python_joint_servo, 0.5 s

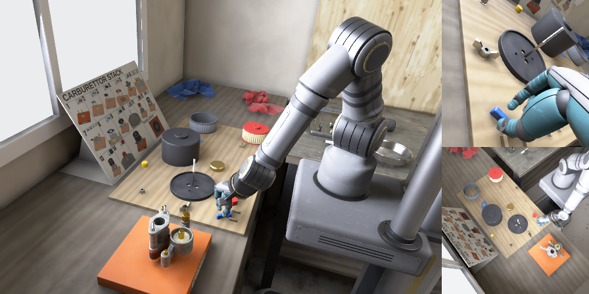R joints -66 28 -22 134 -54 34 140, 348 131 860, 0 0 -100, 70 -72 0, 7, tips 13 25 104, 13 53 105, 5 36 62. Torso joints 585. Base. Camera 209 779 1430, 21 -84 -49, -95 -29 9
arm.servo_j([-1.149, 0.483, -0.391, 2.332, -0.936, 0.593, 2.443])
arm.gripper.move(0.007)
arm.move_thumb(0.013, 0.025, 0.104)
arm.move_index(0.013, 0.053, 0.105)
arm.move_middle(0.005, 0.036, 0.062)
torso.move(0.585)
base.move(0.000, 0.000, 0.000)

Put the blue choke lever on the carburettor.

arm.servo_j([-1.158, 0.543, -0.396, 2.322, -0.962, 0.551, 2.492])
arm.move_thumb(0.012, 0.025, 0.104)
base.move(0.000, 0.000, 0.001)
